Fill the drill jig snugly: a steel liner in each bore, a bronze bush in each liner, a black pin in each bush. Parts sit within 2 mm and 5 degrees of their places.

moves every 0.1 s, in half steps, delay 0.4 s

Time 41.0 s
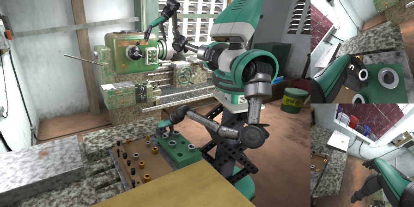C524 R498522542500600501401500489096t515488623i521606624m504606625r487607622l472604602e543534600 L512650469500600501589501453033t516478624i524430625m506429625r490458556l478458551e601609406

L467482474l500501503
L447490457500496500500m500499500r500501507l501502505
L430502443498496499500i500499500l500501503
L421508436500494500500r500501504
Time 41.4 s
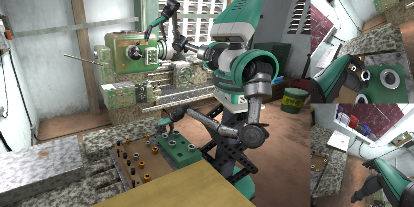C524 R498522542500600501401500489096t515488623i521606624m504606625r487607622l472604602e543534600 L511646469500600501589501454039t515480624i524427625m506426625r490458556l478458551e600608405

L416514432500494500500r500500502l500500502
L417518431499494502500r500500502
L417520431499494502500
L418522432l500500502
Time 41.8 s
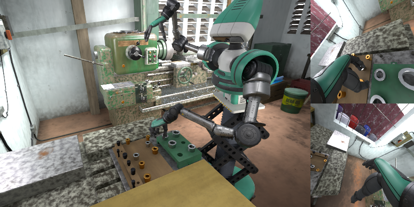C524 R498522542500600501401500489096t515488623i521606624m504606625r487607622l472604602e543534600 L500645460500600501590500456041t515481624i524425625m506425625r490460563l478460556e595607404

L427522438500496500500
L438522449499496502500
L458520465499496502500
L477516481
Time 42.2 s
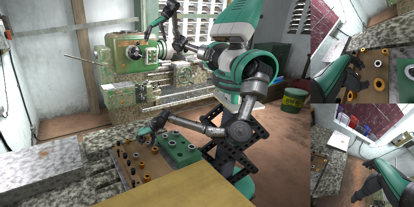C524 R498522542500600501401500489096t515488623i521606624m504606625r487607622l472604602e543534600 L484648446500600501591500459041t515481624i524425625m506425625r490460566l478460558e586604406

L492510494
hold
hold
hold
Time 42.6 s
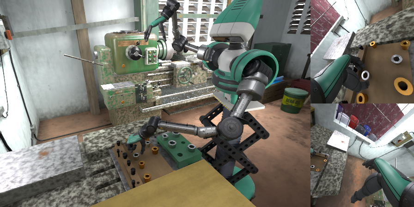C524 R498522542500600501401500489096t515488623i521606624m504606625r487607622l472604602e543534600 L473653437501600501592500461041t515481624i524425625m506425625r490460566l478461559e577602410

hold
hold
L500514500t500495500i500505500m500505500
L500526500
L500526500t499495500i500505500m500505500
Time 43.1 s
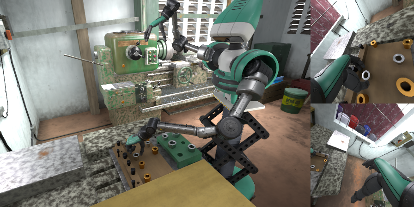C524 R498522542500600501401500489096t515488623i521606624m504606625r487607622l472604602e543534600 L472654437500600501592500461041t515481624i524425625m506425625r490460566l478461559e576601410

L500512500t499496500i500505500m500505500
Lt500496500i500505500m500505500
Lt500501500i500501500m500505500
Lt501494499i499502499m500502499l501500500
Lt501486497i499505499m500504498r500500497l501500498
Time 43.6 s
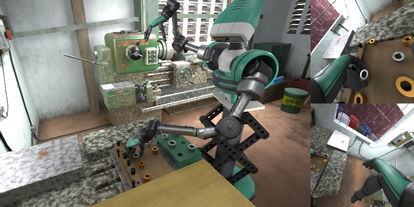C524 R498522542500600501401500489096t515488623i521606624m504606625r487607622l472604602e543534600 L472658436500600501592500461032t515477624i524430625m506430625r490460566l478461559e576602412

L500500500t501483495i499506498m500505497
Lt501485496i499507498r500500497l501500497
Lt501485496i499509498m500508497r500500497
Lt501489498i499508499m500506499l500500498
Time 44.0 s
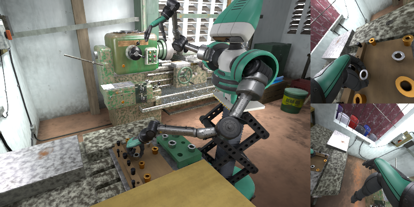C524 R498522542500600501401500489096t515488623i521606624m504606625r487607622l472604602e543534600 L472658437500600501592500461029t515477625i524432625m506433626r490460566l478460559e576602412

L507492500r500500497l500500498
L517486500m500506498r500500497l500500498
L538480498500498500500t501487497i499507498l500499498
L561474497i499506498r500499497l500499498
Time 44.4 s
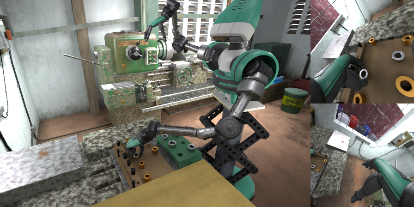C524 R498522542500600501401500489096t515488623i521606624m504606625r487607622l472604602e543534600 L472658436500600501592500461027t515474624i524432625m506432625r490460562l479460556e576602412

L584472496500496500500t501486497i499507498l500499498
L597470498501496498500t501484496m500506498
L603470497501496498500t501483496i499508498m500507498r499499499l500499499
L603470497501496498500t501482495l500499499
